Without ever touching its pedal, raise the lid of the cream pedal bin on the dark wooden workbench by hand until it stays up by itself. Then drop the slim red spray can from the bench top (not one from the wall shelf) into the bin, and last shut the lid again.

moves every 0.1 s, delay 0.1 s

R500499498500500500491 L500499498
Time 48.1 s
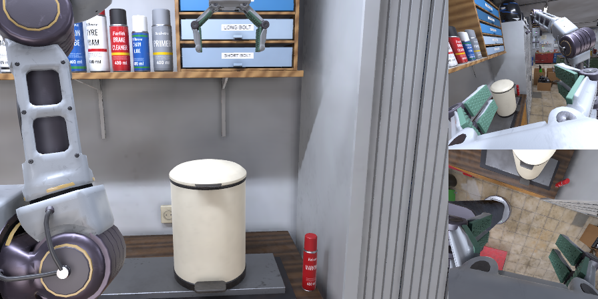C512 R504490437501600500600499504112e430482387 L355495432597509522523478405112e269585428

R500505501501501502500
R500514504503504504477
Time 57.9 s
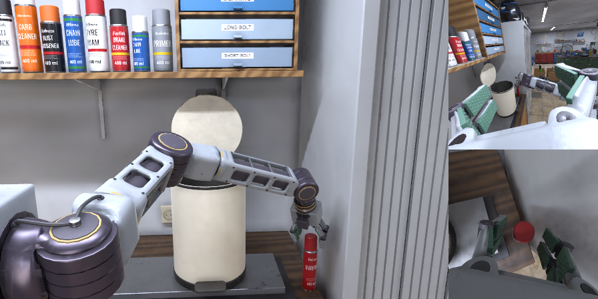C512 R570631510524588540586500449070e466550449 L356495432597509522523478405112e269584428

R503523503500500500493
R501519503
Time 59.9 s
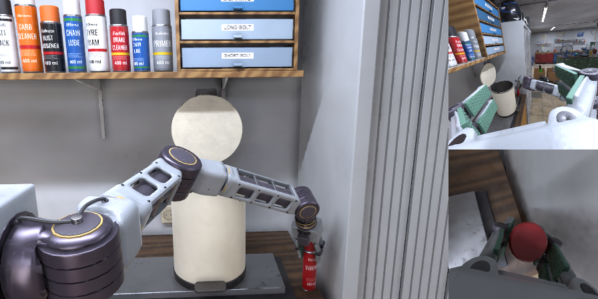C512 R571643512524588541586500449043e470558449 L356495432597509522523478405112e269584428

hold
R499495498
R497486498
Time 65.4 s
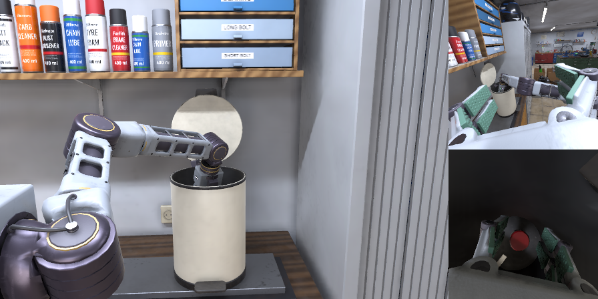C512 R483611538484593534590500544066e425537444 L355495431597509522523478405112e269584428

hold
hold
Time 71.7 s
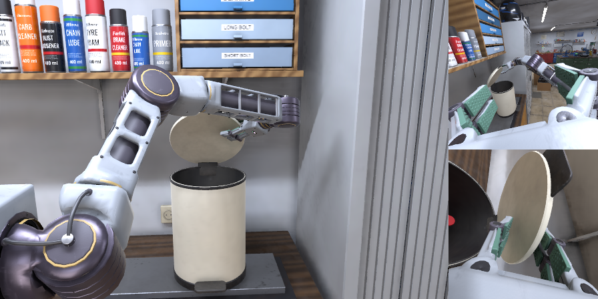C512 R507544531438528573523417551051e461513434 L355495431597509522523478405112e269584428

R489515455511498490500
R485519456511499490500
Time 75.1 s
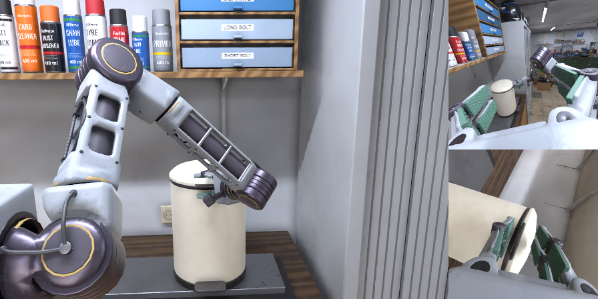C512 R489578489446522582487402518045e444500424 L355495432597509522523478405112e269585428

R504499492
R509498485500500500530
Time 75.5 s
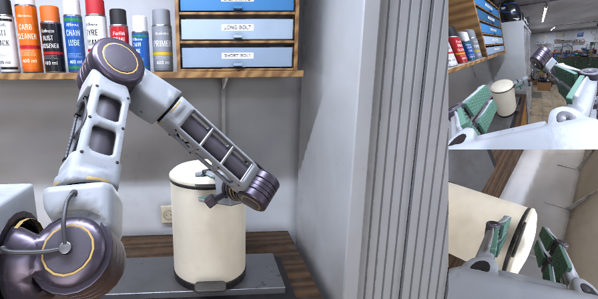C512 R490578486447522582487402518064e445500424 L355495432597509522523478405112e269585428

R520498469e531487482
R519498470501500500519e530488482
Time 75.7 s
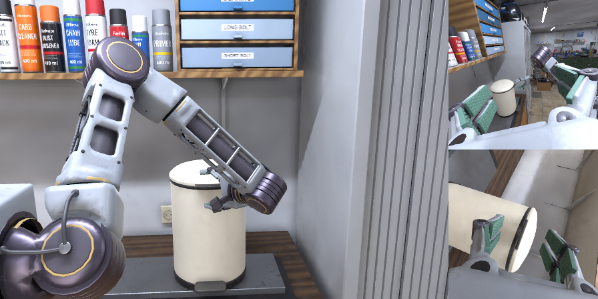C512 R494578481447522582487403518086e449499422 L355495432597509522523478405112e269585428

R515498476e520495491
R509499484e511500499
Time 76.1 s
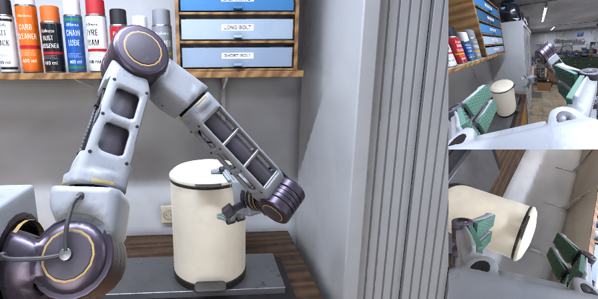C512 R501578470447522582487402518105e458495417 L356495431597509522523478405112e269585428

hold
R499498498
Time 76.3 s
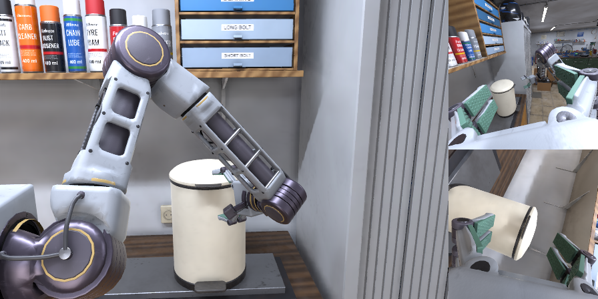C512 R501578470447522582487402518105e459496417 L356495432597509522523478405112e269585428

hold
hold
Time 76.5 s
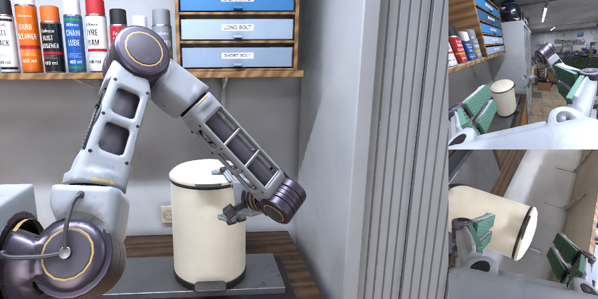C512 R501579471447522582487402518105e459496417 L355495432597509522523478405112e269585428

hold
hold
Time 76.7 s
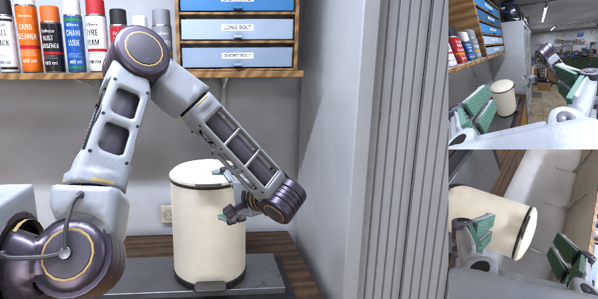C512 R501578470447522582487402518105e459495417 L356495431597509522523478405112e269585428

hold
hold
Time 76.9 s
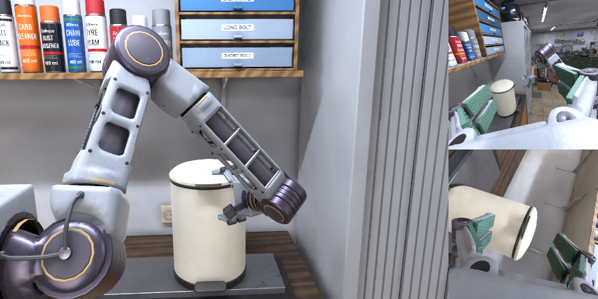C512 R501578470447522582487402518105e459495417 L356495431597509522523478405112e269585428

R500498498
hold
hold
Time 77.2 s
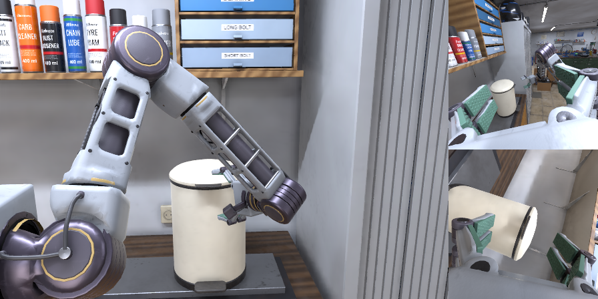C512 R501578470447522582487402518105e459495417 L355495432597509522523478405112e269585428

hold
hold
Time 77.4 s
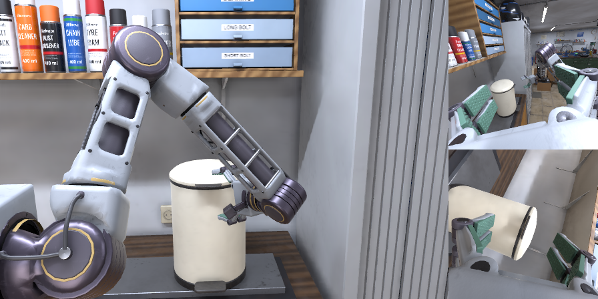C512 R501578470447522582487402518105e459495417 L356495432597509522523478405112e269585428

hold
hold
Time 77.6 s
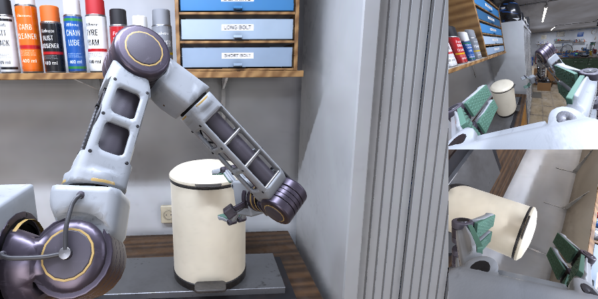C512 R501578470447522582487402518105e459495417 L356495431597509522523478405112e269585428

hold
hold
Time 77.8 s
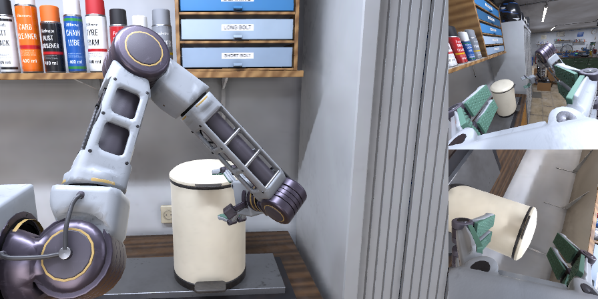C512 R501578470447522582487402518105e459495417 L356495432597509522523478405112e269585428

hold
hold
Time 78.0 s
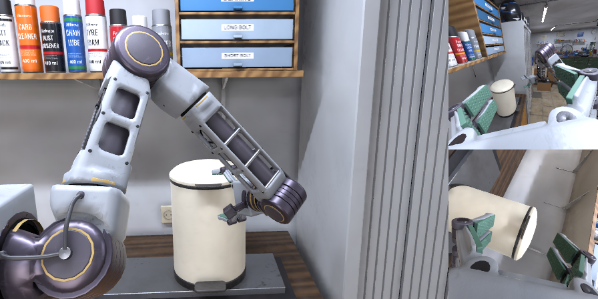C512 R501578470447522582487402518105e459495417 L356495432597509522523478405112e269585428

done
